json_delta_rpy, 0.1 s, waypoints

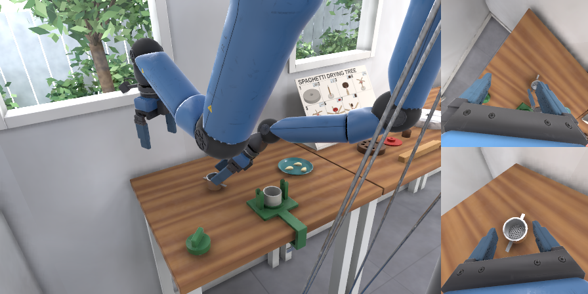R 527 10 56, 55 50 -67, 67 -74 0, 74. L 572 171 231, 10 -2 -99, 28 -96 5, 94. Camera -106 493 532, 71 -56 -43, -65 -76 -7

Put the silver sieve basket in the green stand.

{"right": {"position": {"x": 8.8, "y": 7.7, "z": -13.8}, "rotation": {"roll": 0.0, "pitch": 0.1, "yaw": 0.0}}, "left": {"position": {"x": -0.1, "y": 0.0, "z": 0.2}}}
